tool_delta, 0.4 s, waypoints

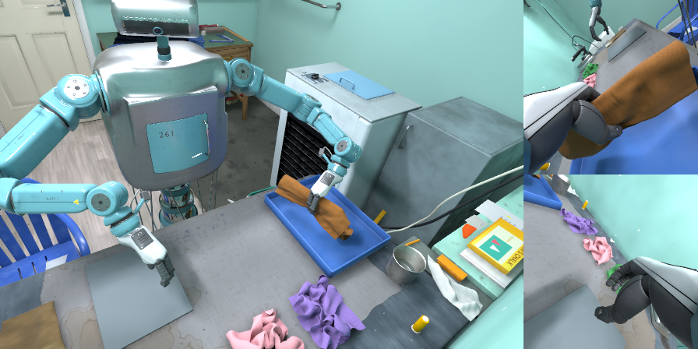R -195 681 417, 7 100 -5, 78 -9 -62, 45, tips 15 17 124, 21 76 125, 4 77 125. L 247 718 714, -4 100 -5, 62 7 78, 17, tips 14 -31 123, 21 -62 125, 4 -64 125. Base. Camera 814, 6 64 77, 100 -9 0

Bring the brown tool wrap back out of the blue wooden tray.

R500500500500500500501t500500500i500500500m500500500 L539398506504495446486t502486496i500510497m500504499 B500500500
